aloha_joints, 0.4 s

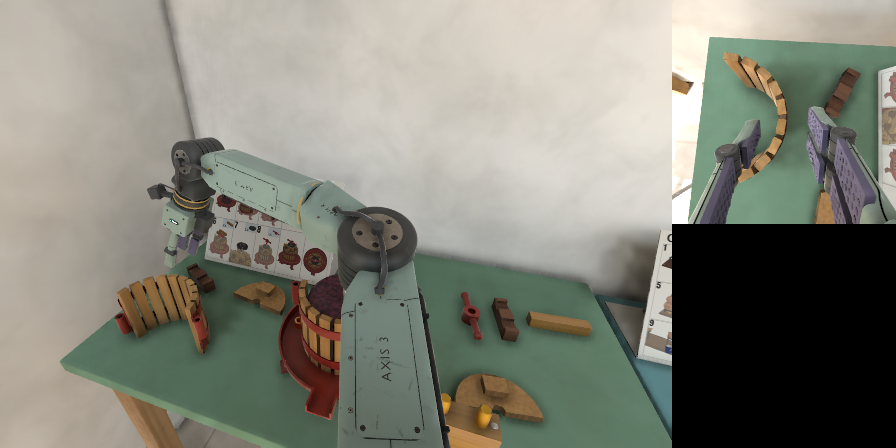R joints -7 106 -89 68 -68 72 -17, 679 521 211, -1 43 -90, 100 4 0, 45. Torso joints 611. Base. Camera 242 27 615, 82 26 -51, 30 -95 0
[-0.122, 1.851, -1.549, 1.191, -1.194, 1.261, -0.291, 0.38, 0.611, 0.000, 0.000, 0.000]

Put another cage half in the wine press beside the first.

[-0.136, 1.809, -1.580, 1.200, -1.225, 1.214, -0.283, 0.38, 0.611, 0.000, 0.000, 0.000]
